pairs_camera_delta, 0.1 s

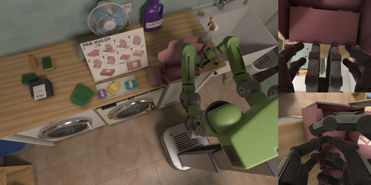R 417 -210 1204, -64 42 64, -73 -6 -68, 0, tips 18 -4 145, 18 5 146, -18 6 146, -18 -3 145. L 424 -215 1195, 54 16 83, -29 -88 37, 84, tips 18 49 146, 18 -50 147, -18 -49 147, -18 49 147. Base. Camera 2021, 2 -36 -93

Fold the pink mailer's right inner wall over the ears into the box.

R: position x=+1 y=+2 z=+6 rotation rx=-0.2 ry=+0.1 rz=-0.1 thumb thumb_x=+0 thumb_y=+26 thumb_z=-18 index index_x=+0 index_y=-40 index_z=-32 middle middle_x=+0 middle_y=-40 middle_z=-31 ring ring_x=+0 ring_y=+39 ring_z=-30 | L: position x=-1 y=+4 z=+9 rotation rx=+0.0 ry=+0.0 rz=+0.3 grip=-1 thumb thumb_x=+0 thumb_y=+1 thumb_z=+1 index index_x=+0 index_y=+1 index_z=+0 middle middle_x=+0 middle_y=+0 middle_z=+0 ring ring_x=+0 ring_y=+0 ring_z=+0 | base forward=+0 left=+0 turn_left=+0.0
